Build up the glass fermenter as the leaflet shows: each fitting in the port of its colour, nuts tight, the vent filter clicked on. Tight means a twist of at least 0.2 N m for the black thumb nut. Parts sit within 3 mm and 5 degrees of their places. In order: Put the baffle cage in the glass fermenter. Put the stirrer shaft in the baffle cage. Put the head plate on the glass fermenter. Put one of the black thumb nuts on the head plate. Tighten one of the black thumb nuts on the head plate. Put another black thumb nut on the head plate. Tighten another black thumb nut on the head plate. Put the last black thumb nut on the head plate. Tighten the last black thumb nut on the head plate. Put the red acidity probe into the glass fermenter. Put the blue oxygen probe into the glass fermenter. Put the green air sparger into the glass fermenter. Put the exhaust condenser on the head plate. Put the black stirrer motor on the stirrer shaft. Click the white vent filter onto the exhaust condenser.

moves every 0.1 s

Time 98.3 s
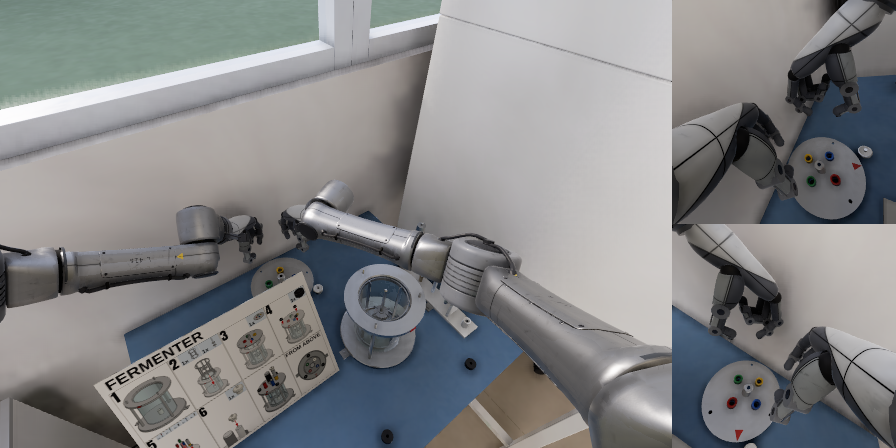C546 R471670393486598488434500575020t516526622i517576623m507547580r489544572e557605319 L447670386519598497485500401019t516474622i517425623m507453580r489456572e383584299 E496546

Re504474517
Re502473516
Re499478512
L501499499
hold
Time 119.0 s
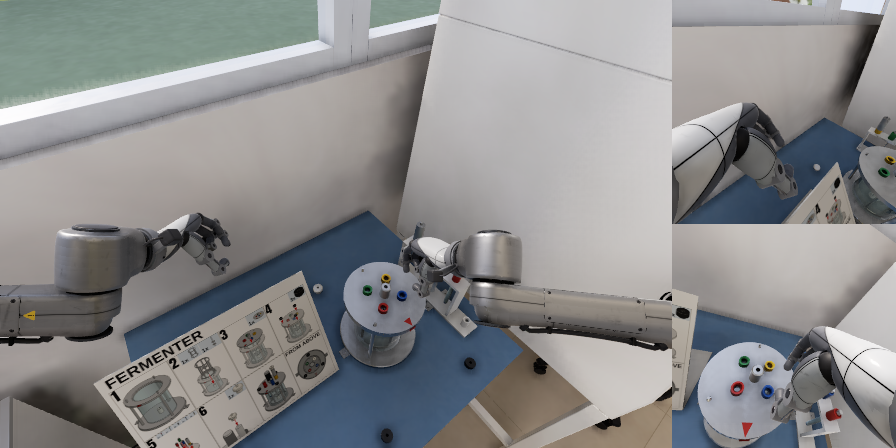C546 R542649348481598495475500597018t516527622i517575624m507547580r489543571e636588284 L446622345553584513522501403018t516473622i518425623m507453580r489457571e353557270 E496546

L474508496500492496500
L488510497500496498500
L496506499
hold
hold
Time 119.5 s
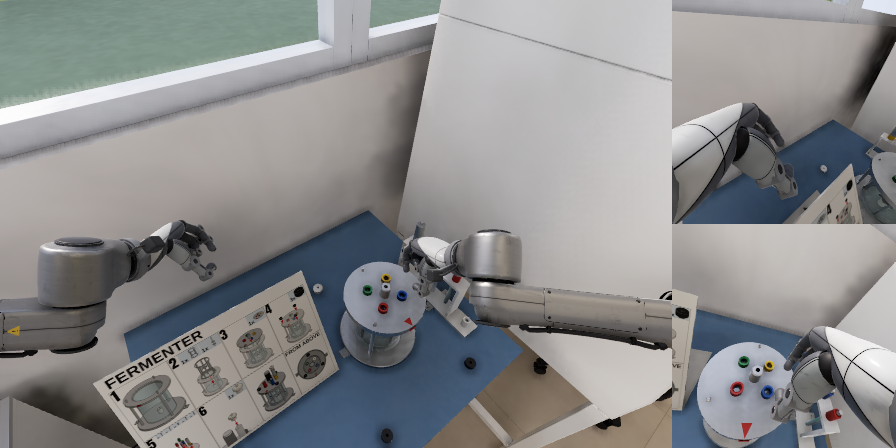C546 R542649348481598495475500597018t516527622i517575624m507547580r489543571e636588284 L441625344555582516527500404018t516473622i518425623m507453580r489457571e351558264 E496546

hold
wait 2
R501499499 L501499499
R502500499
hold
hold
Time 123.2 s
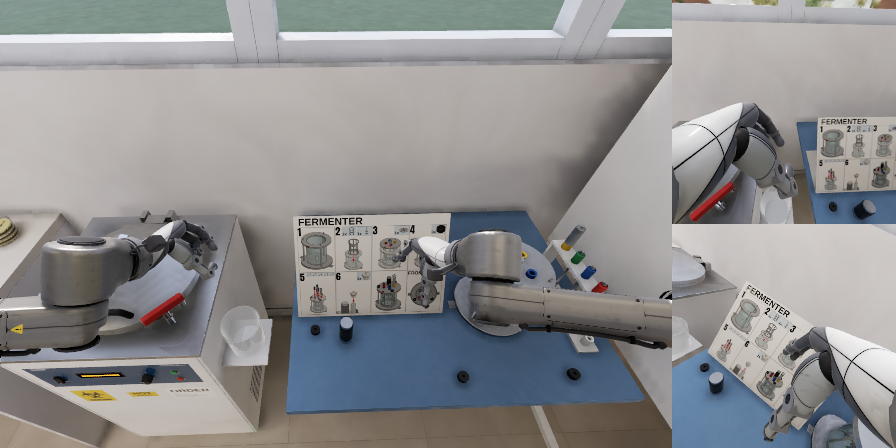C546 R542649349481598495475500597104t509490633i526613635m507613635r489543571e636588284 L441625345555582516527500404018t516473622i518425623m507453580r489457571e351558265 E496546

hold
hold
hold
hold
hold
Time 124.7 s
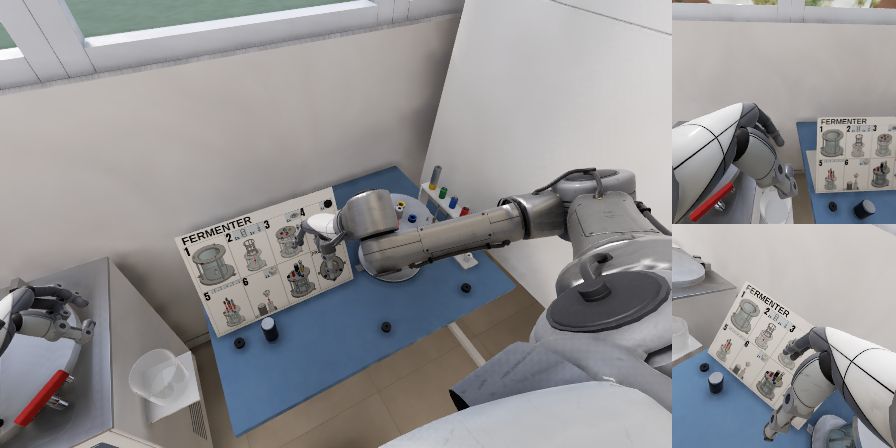C548 R484648355485598487434500575104t509490633i526613635m507613635r489543571e597587339 L395624306542582539567500426018t516473622i518425623m507453580r489457571e350557194 E469548

hold
hold
hold
hold
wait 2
R492505494501501499500t500503501i500497501m500498500
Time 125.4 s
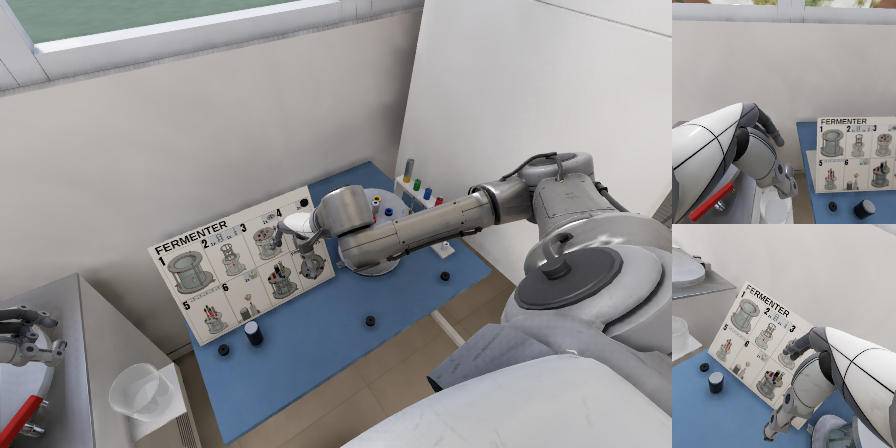C548 R477648354486598486430500571104t509490633i526613635m507613635r489543571e591587344 L391624300540582541571500430018t516473622i518425623m507453580r489457571e353557185 E466548

R481511489501503498500t501507501i500494501m500494500
R469518484502505497500t502510501i500491501m500491500
R461522481503506497500t502511500i500490500m500489500
R457526477503507496500t501509499i500491499m500489500e444542494
R456527476503508496500t501508500i500491500m500489500e440538491
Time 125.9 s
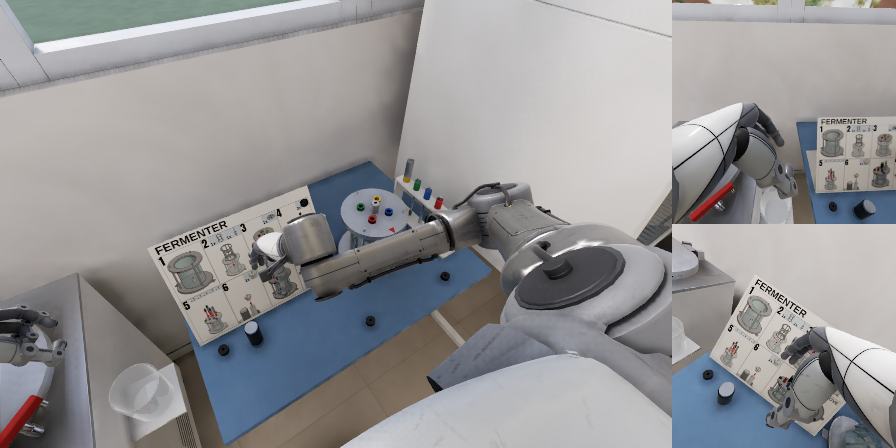C548 R461658346490599490436501577080t511503634i526599636m506600635r489543571e571604343 L391624300540582541572500430018t516473622i518425623m507453580r489457571e353557185 E466548

R455526476504507496500t501509500i500491500m500489500e439535488
R455526476504507496500t502510500i500490500m500489500e439532484
R456526477504507496500t502510500i500490500m500489500e439527481
R457527477504507497500t502510500i500490500m500489500e441523477
R459530478503507497500t501508500i500495500m500495500e445520475
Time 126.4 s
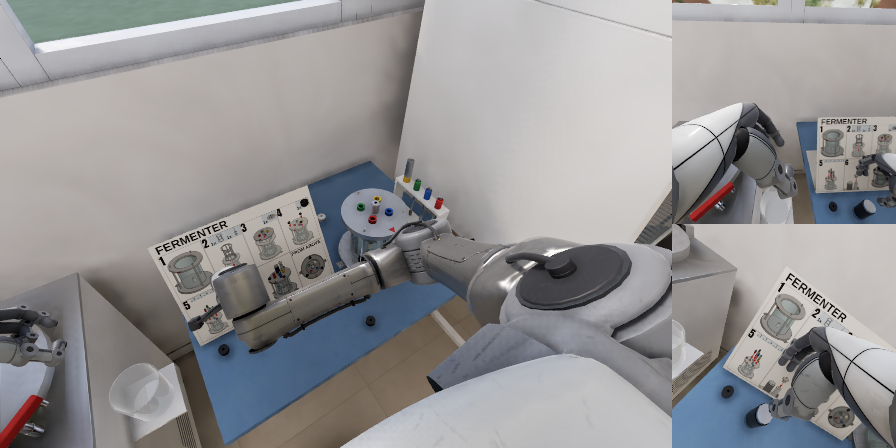C548 R439672335496600497447501585050t513517634i526585636m506583635r489543571e541619335 L391624300540582541572500430018t516473622i518425623m507453580r489457571e353557186 E466548

R463534480503506497500t500502500i500495500m500496500e450517473
R476540487502504498500t500502500i500496500e466514476
R489544494t500502499i500497499m500497499e482512480
R499538498t501513498i499493499m500493498r500501498e493509485
R502526500t500501500i500499500m501500500r500500501e497506490
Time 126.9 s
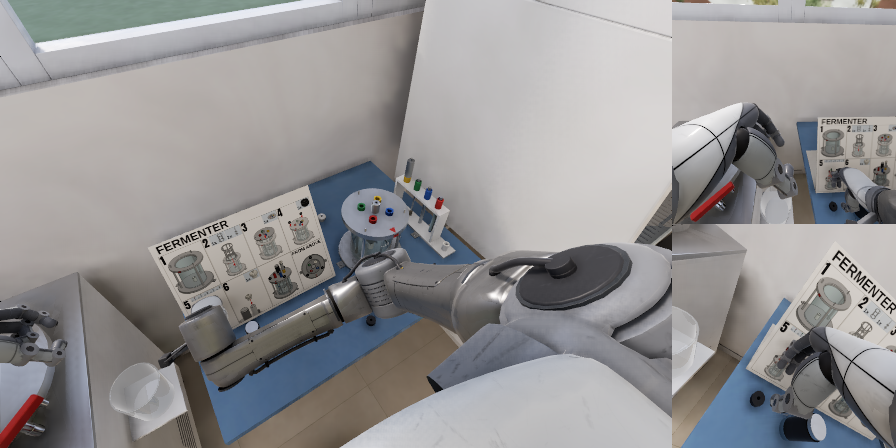C548 R427692329500600499452501588037t514524633i525578635m506577635r489543570e526626324 L392624300540582541571500430018t516473622i518425623m507453580r489457571e353557186 E466548

R503514500t500505500i500497500m500498500r500501500e498503495
Rt499495501i501503500m500503501r500500502
R501500500
hold
hold
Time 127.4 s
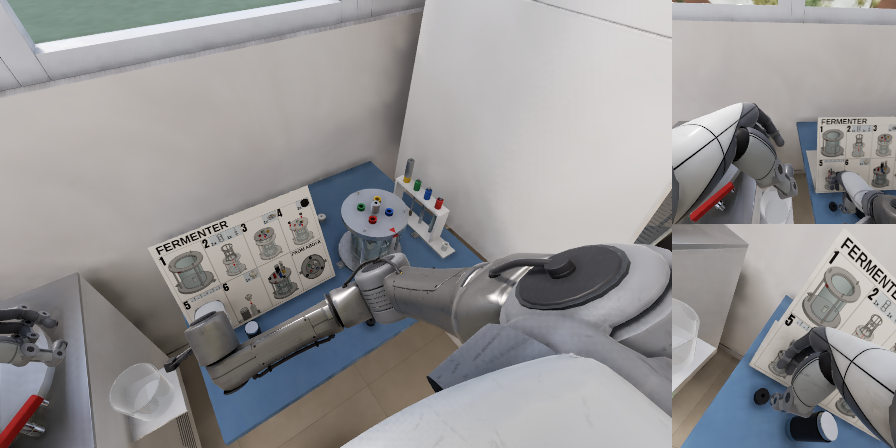C548 R427696330500600500452500588038t514524634i526578635m507578635r489544572e526627323 L391624300540582541572500430018t516473622i518425623m507453580r489457571e353557186 E466548

Rm500501500
hold
hold
R502508497500501500500
R503518494
R503526492501501500500
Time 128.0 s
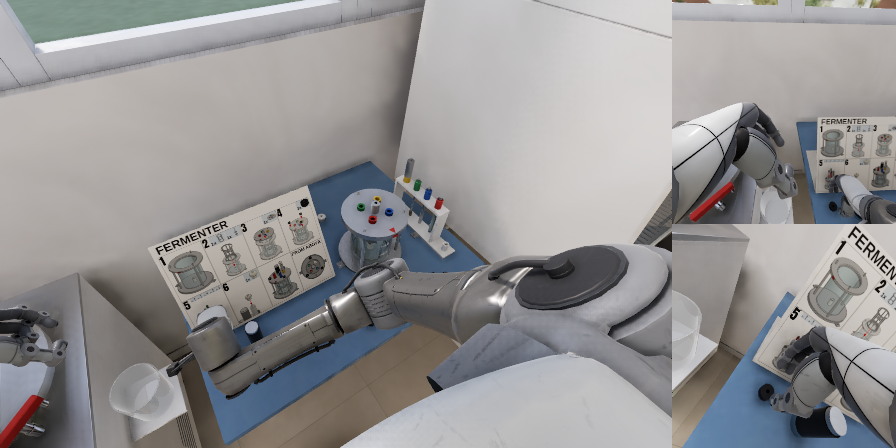C548 R428701328500600499453500588039t514523634i526579635m507579635r489544572e526628321 L391624300540582541572500430018t516473622i518425623m507453580r489457571e353557186 E466548

R503527494
R503524495e494505490
R502518498500500500500t500501500i500499500m500499500e494502494
R502510500t501505500i500496500m500495500e496501497
R501504499
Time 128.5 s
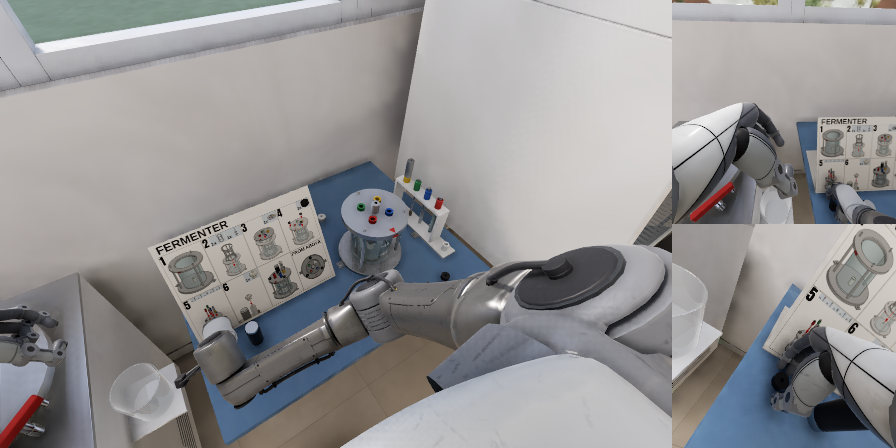C548 R428710327500600500453500588034t514526634i526576635m507576635r489544572e524631316 L391624300540582541572500430018t516473622i518425623m507453580r489457571e353557186 E466548

R501500499i500496500m500495500
Rt501503500i500496500m500495500
Rt500503500i500496500m500495500
Rt501503500i500496500m500495500
Rt501503500i500496500m500495500
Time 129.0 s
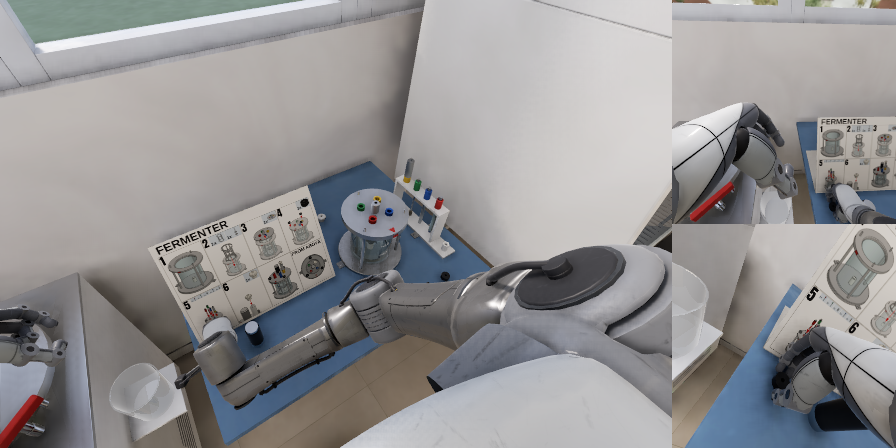C548 R428710327500600500453500588023t515530634i526570635m507569635r489544572e524631316 L391624300540582541571500430018t516473622i518425623m507453580r489457571e353557186 E466548

Rt501503500i500496500m500495500
R501497500t500499500i500496500m500501500
R501488500i500496500
R501475500i500498500m500501499
R501461500t501509498i499498499m500495498r500500499e505492515
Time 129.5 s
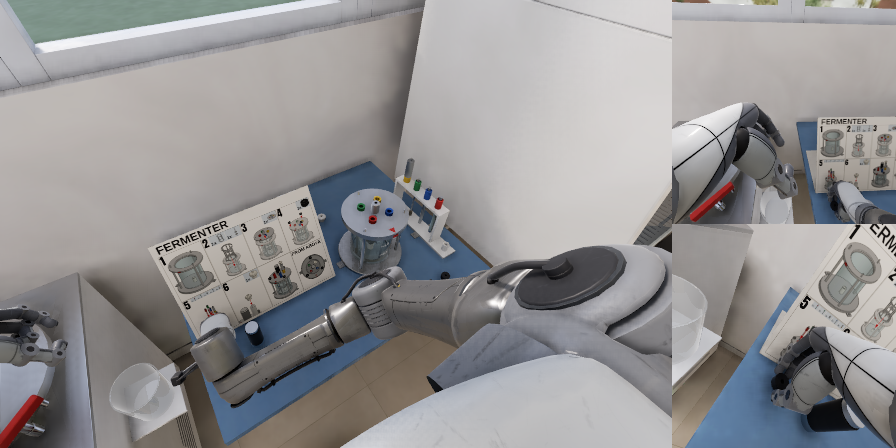C548 R428704327500600500453500588023t515529634i526566635m507569635r489544572e525630317 L392624300540582541571500430018t516473622i518425623m507453580r489457571e353557186 E466548

R502451500t502517496i499496498m500491497r500500497e504489518
R501444500t502523493i498492497m500489496e502487519
R501441500t502520494i498491497r500500497e500487518
R501440500t501519494r500500497e497486517
R501441500t501518494r500500497e494486515
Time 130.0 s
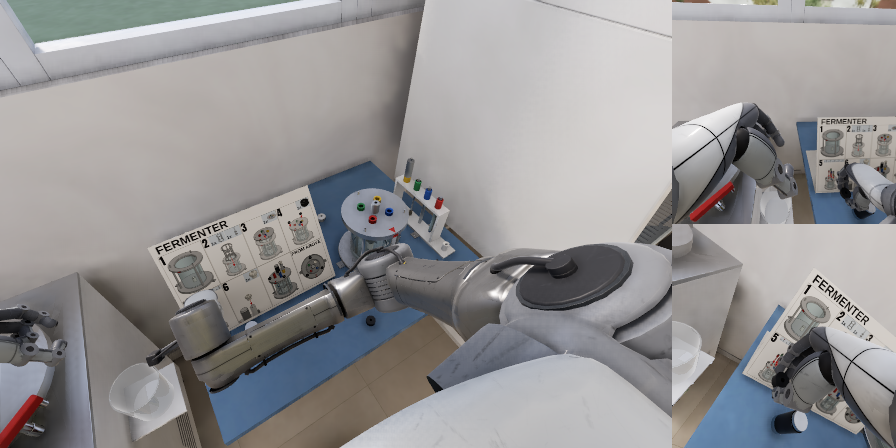C548 R428675327499600500453499588018t516532634i526567635m507567635r489544567e527625326 L391624300540582541571500430018t516473622i518425623m507453580r489457571e353557186 E466548

R501444500t501518494r500500497e492486514
R501450500t501518494r500500497e491486512
R501460500t501518494r500501497e491488509
R501472499t501518494r500501497e492492506
R501486499t501518494r500501497
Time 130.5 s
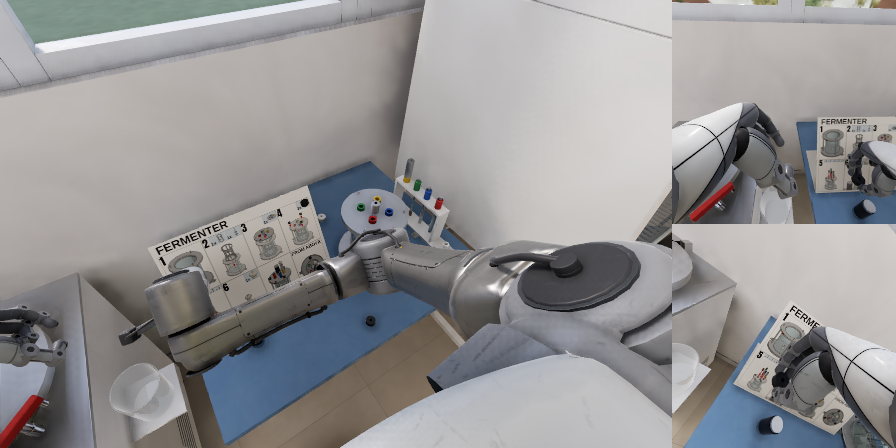C548 R428655327500600500453500588018t516532633i526567635m507567635r489545563e524619332 L391624300540582541571500430018t516473622i518425623m507453580r489457571e353557186 E466548

Rt501518495r500501498
R501498500t501518495r500501498
Rt501518495r500502499
Rt501518494
Rt501519494m499490496
Rt501519494 B503498497
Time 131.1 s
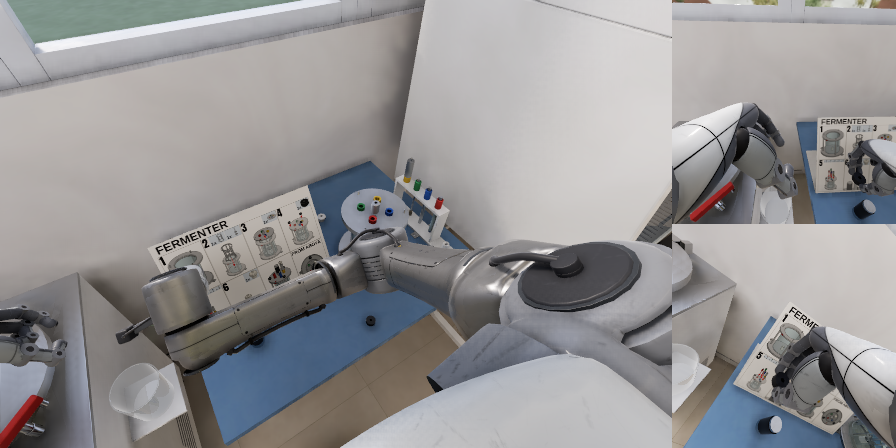C548 R428654327500600500453500588018t516532634i525567635m507567635r489547560e524618332 L391624300540582541571500430018t516473622i518425623m507453580r489457571e353557186 E466548

Rt501518494 B512493488
Rt501518494 B522488479
Rt501518494 B525486476
Rt501518494 B517490483
Rt500518494
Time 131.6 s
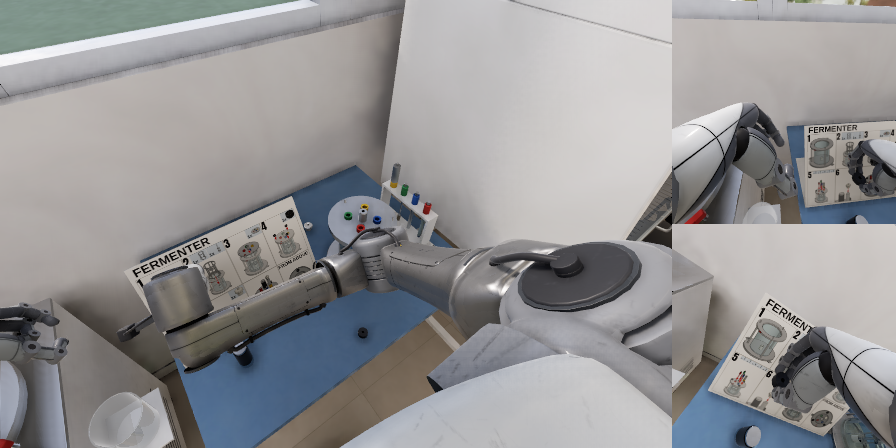C549 R428655326500600499453501588018t516532634i525567635m507567635r489547560e524618330 L392625300540582540571500430018t516473622i518425623m507453580r489457571e353557184 E466548

Rt500518494
Rt500518494
Rt500518494
Rt500518494
Rt500518495
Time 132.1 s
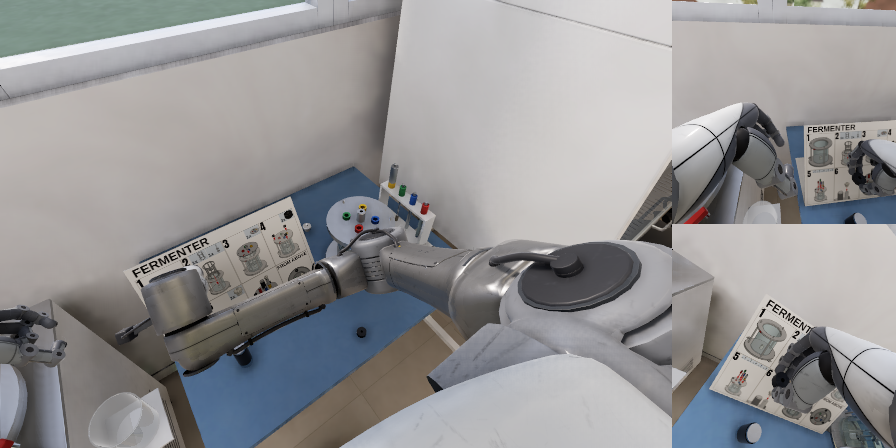C548 R428654327500600501453500588018t516532634i525567635m507567635r489547560e524619334 L391624301540582541572501430018t516473622i518425623m507453580r489457571e353557188 E466548

Rt500518495
Rt500518495
Rt500518494
Rt500518494
R502498500t500518494
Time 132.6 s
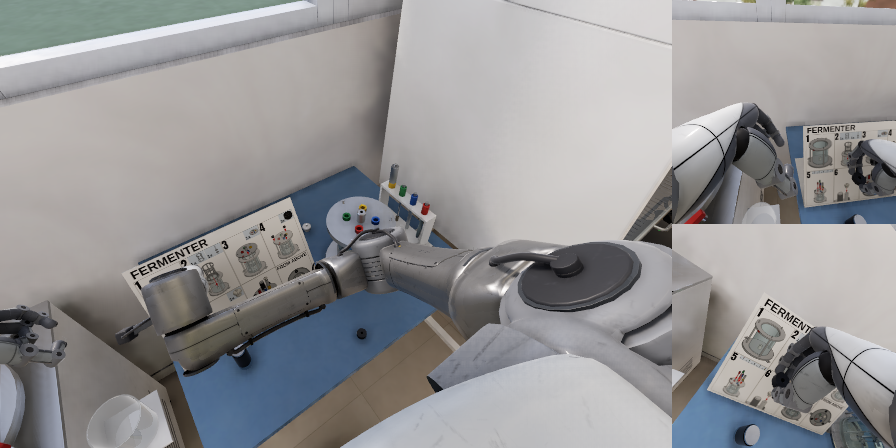C548 R428654327500600500453500588018t516532634i525567635m507567635r489547560e524619332 L391624300540582541572500430018t516473622i518425623m507453580r489457571e353557186 E466548

R504491505500499500500t500518494
R508482510500498500500t499518494
R518479519500495500500t499518494
R528482528500492500500t499518495e535484524
R535487536500490500500t499518495e547480527
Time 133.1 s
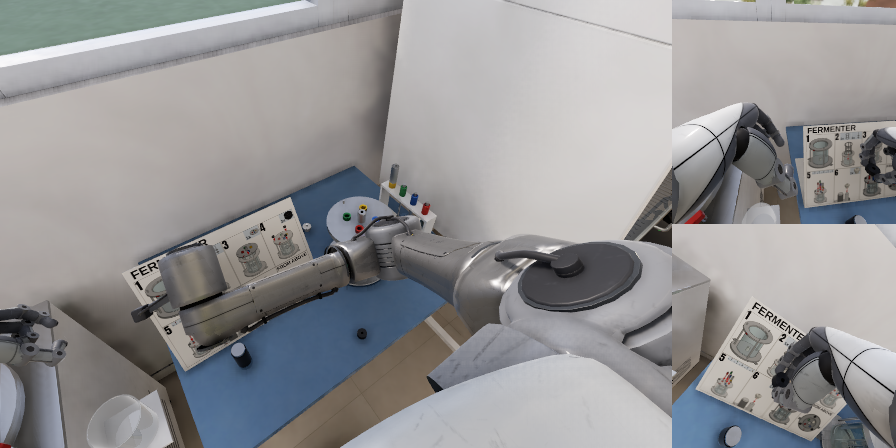C548 R433648332500600500449500586018t516532634i525567635m507567635r489547560e532614338 L392624300540582541571500430018t516473622i518425623m507453580r489457571e353557186 E466548

R538492540500489500500t499518495e553478524
R539496542499488500500t499518494e556477519
R539498542499488500500t499518494e556476515
R539499542500488500500t499518494e554474512
R538499541500489501500t499518494e551472509
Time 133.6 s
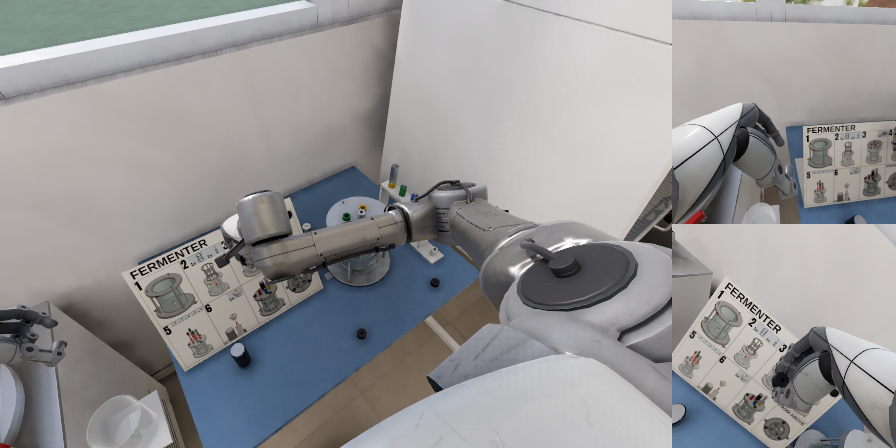C548 R453645355501600500431500572018t516532634i525567635m506566635r489547560e559602347 L391624300540582541571500430018t516473622i518425623m507453580r489457571e353557185 E466548

R539499541500489501500t499518495i499492498e548469507
R539499542500489500500t499518495m500490496
R539499542500488500500t499518495
R538499542500488501500t499518494
R538499541500489501500t499518494
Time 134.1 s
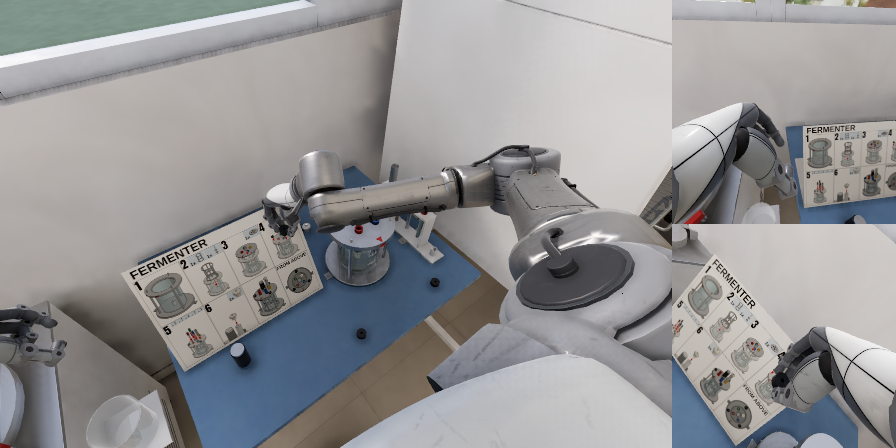C548 R472645376500600500417500556018t516532634i526566635m507566635r489547560e581586349 L391624300540582541571500430018t516473622i518425623m507453580r489457571e353557185 E466548

R538499541500489500500t498518494
R538499541500489500500t498518494
R538499542500488500500t498518494
R538499541500489500500t498518494
R538499541500489500500t498518495
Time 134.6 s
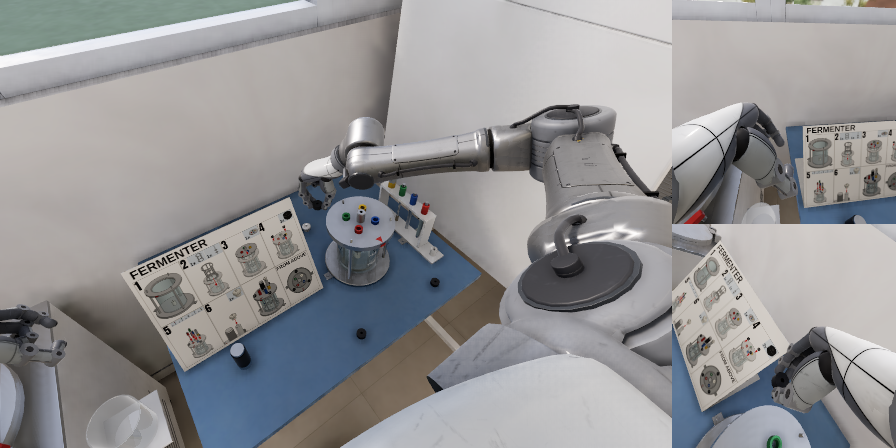C548 R491645398500600500407500538018t516532634i526567635m507567635r489547560e590569350 L391624300540582541572500430018t516473622i518425623m507453580r489457571e352557185 E466548

R538502541500489500500t498518495
R537504540500489500500t498518495
R533510535500489500500t498518494
R527515528500491500500t498518494
R517518517500494499500t498518494
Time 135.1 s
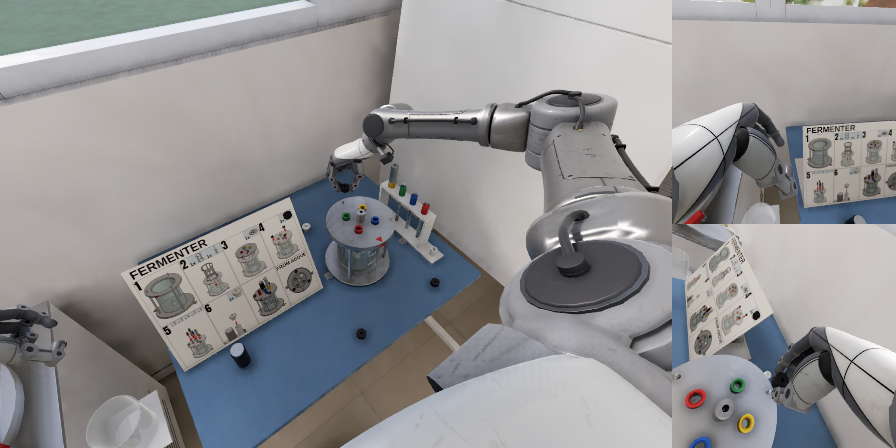C549 R507649416499600500402499522018t516532634i526566635m507566635r489547560e587568352 L391624300540582541572500430018t516473622i518425623m507453580r489457571e352557185 E466548

R508516507t498518494
R502510501t498518494
R501503499t498518495
Rt498518495
Rt498518495
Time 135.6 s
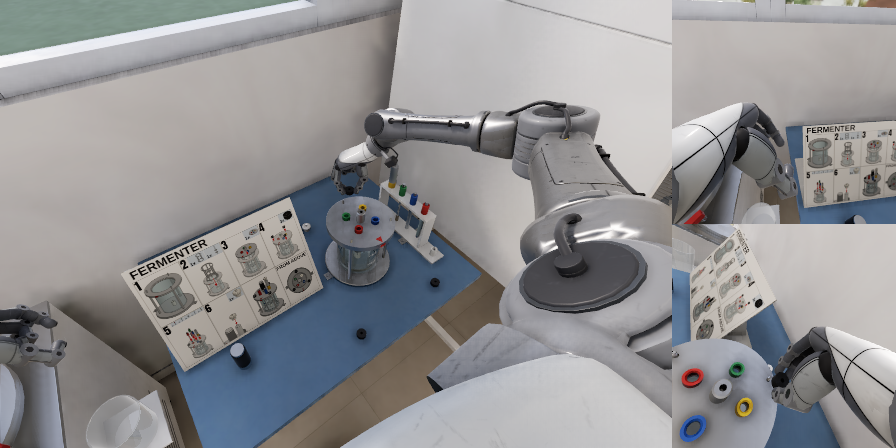C549 R511654419500600500402500518018t516532634i526566635m507566635r489547560e585571352 L391624300540582541571500430018t516473622i518425623m507453580r489457571e353557185 E466548

Rt498518494
Rt498518494
Rt498518494
Rt498518495
Rt498518495
Rt498518495
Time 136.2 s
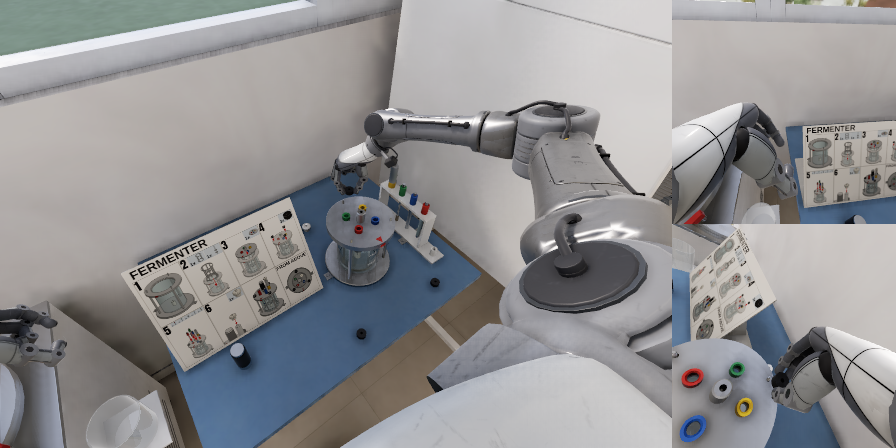C549 R511654419500600500402500518018t516532634i526566635m507566635r489547560e585571352 L391624300540582541571500430018t516473622i518425623m507453580r489457571e353557185 E466548

Rt498518494
Rt498518494
Rt498518494
Rt498518495
R499498498t498518495e497507500
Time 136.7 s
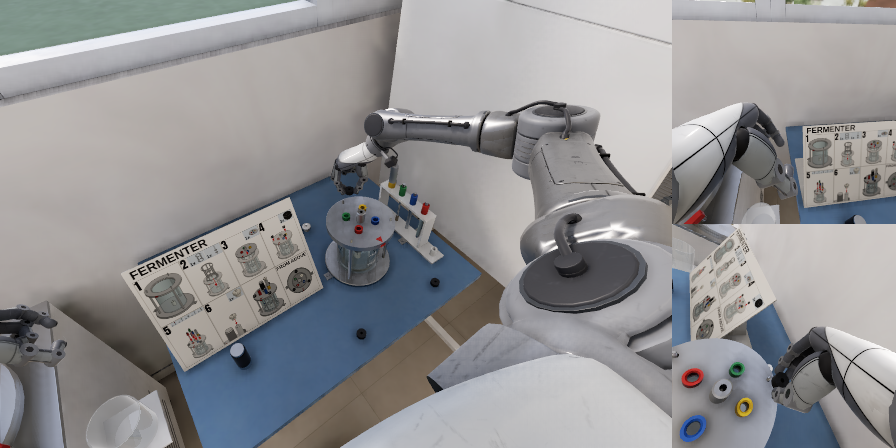C549 R511654419500600500402500518018t516532634i526566635m507566635r489547560e585571352 L391624300540582541571500430018t516473622i518425623m507453580r489457571e353557185 E466548

R499498498500499500500t498518495e499519495
Rt498518494e499532491
R501500499t498518494e497538488
Rt498518494e493540487
Rt498518495e489540487
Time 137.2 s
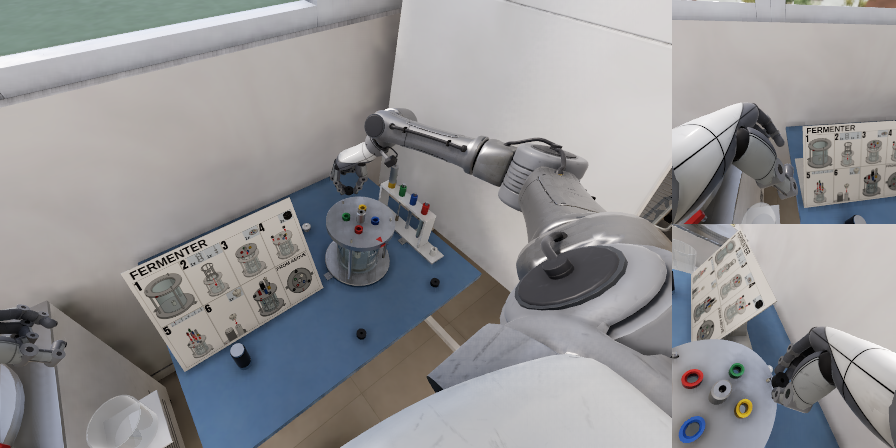C549 R510654419500600500402500517018t516532634i526566635m507566635r489547560e585586348 L391624300540582541571500430018t516473622i518425623m507453580r489457571e352557185 E466548

Rt497518495e485540487
R500499499t497518495e481539487
R500499499t497518494e476538487
Rt497518494e471535488
Rt497518494e466533488
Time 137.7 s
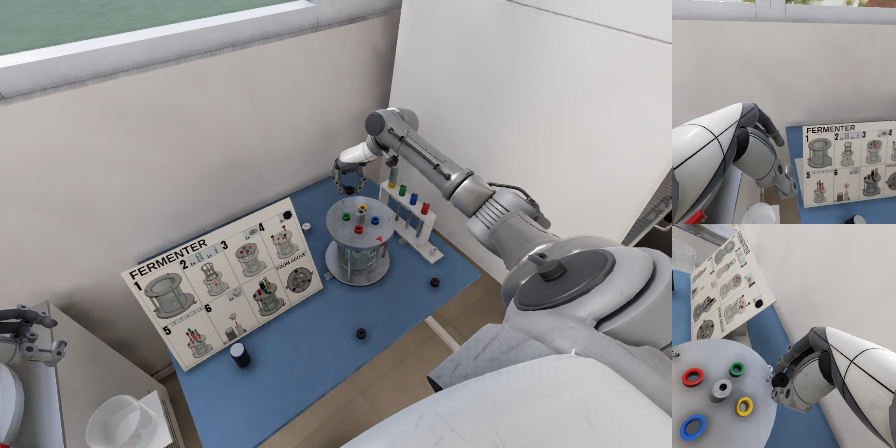C549 R511654419500600500402500517018t515532634i526566635m507566635r489547560e576605340 L391624300540582541571500430018t516473622i518425623m507453580r489457571e352557185 E466548

Rt497518495e462529489
Rt497518495e458526490
R499499499t497518495e455521492
Rt497518494e444521492
Rt497518494m499490496e447515493
